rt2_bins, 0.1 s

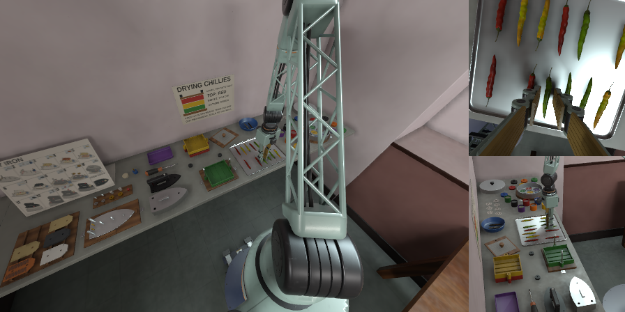R 576 -326 32, 0 0 -100, 8 -100 0, 28. Base. Head -28 49. Camera 49 174 838, 58 -31 -75, -47 -88 0

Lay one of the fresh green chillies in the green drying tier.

0 128 128 128 128 128 128 215 128 128 128 128 128
